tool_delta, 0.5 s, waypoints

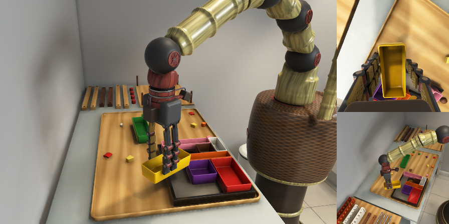R -10 393 594, 0 100 1, -68 -1 73, 57. Base. Camera 1379, 1 39 92, 100 -3 0

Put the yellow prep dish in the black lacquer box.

R440446516500499562494 B500500500
